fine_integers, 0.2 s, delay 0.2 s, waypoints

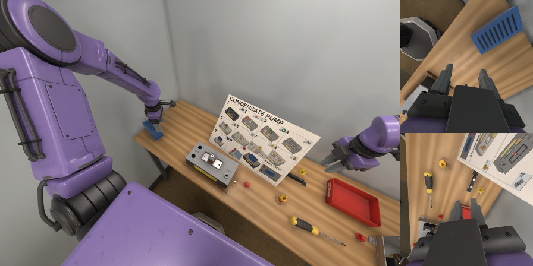R 505 -298 228, 0 0 -100, 93 38 0, 22. L 431 427 151, 0 0 -100, 89 45 0, 60. Base. Camera 116 34 690, 54 27 -80, 45 -89 0
50497,-29823,22775,-17480,-26072,-57,2156,43064,42650,15093,16458,26733,-29,5973,0,0,0

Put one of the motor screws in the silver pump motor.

52745,-32048,17775,-23967,-20271,65,2156,43152,42644,15087,16586,26669,25,5973,-49,3,-5
